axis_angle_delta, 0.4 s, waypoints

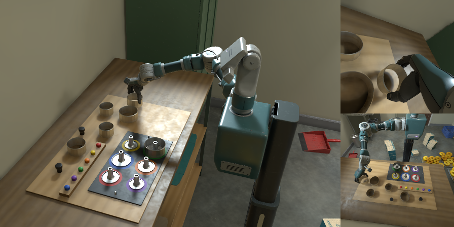R 617 -463 64, -1 0 -100, 74 -67 0, 73, tips 13 4 124, 25 92 126, 6 91 125, -10 40 59, -21 40 54. Base. Camera 20 1081 1135, 21 -79 -58, -96 -28 4

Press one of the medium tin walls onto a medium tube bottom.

position: -2.9 5.9 5.2; rotation: 0.02 -0.03 1.00 3.7; gripper: 5.8; thumb: 0.7 6.5 -2.4; index: -0.3 -3.6 -0.5; middle: 0.0 -3.2 -0.7; ring: 0.0 0.1 -0.1; little: 0.0 0.1 -0.2
base: 0.0 0.0 0.0
